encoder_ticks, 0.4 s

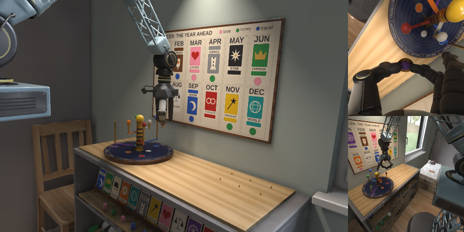R joints -1 42 -7 102 8 37 -45, 732 -57 1079, 0 0 -100, 83 56 0, 18, tips 0 -23 158, 30 98 175, 0 18 160, -30 99 175. Torso joints 716. Camera -181 -782 1301, 80 58 -16, 59 -80 5
2042,2525,1966,3204,2135,2469,1535,18,0,-23,158,30,98,175,0,18,160,-30,99,175,716

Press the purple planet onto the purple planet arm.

1911,2488,1925,3229,2176,2490,1717,3,0,-16,155,30,98,175,0,9,156,-30,99,175,717
